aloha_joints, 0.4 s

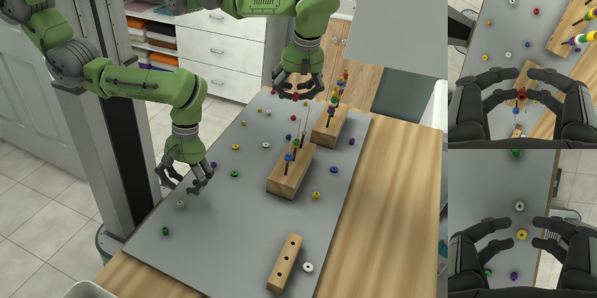R joints -2 -55 81 71 130 118 -45, 361 -233 47, 2 -19 -98, -99 -12 0, 27, tips 18 -22 130, 18 22 131, -18 22 130, -18 -21 130. L joints -24 15 81 8 109 151 -16, 526 42 214, -10 20 -97, 90 43 0, 10, tips 18 13 130, 18 -13 130, -18 -14 131, -18 13 131. Torso joints 791. Base. Camera 713 -689 649, -36 68 -64, 88 47 0
[-0.412, 0.269, 1.413, 0.137, 1.895, 2.630, -0.287, 0.08, 0.018, 0.013, 0.130, 0.018, -0.013, 0.130, -0.018, -0.014, 0.131, -0.018, 0.013, 0.131, -0.043, -0.964, 1.409, 1.241, 2.261, 2.052, -0.787, 0.22, 0.018, -0.022, 0.130, 0.018, 0.022, 0.131, -0.018, 0.022, 0.130, -0.018, -0.021, 0.130, 0.791, 0.000, 0.000, 0.000]

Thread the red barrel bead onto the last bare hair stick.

[-0.402, 0.443, 1.213, 0.145, 1.962, 2.505, -0.391, 0.08, 0.018, 0.013, 0.130, 0.018, -0.013, 0.131, -0.018, -0.010, 0.130, -0.018, 0.011, 0.129, -0.043, -0.969, 1.410, 1.246, 2.261, 2.052, -0.787, 0.22, 0.018, -0.022, 0.131, 0.018, 0.022, 0.131, -0.018, 0.022, 0.130, -0.018, -0.021, 0.130, 0.791, 0.000, 0.000, 0.000]
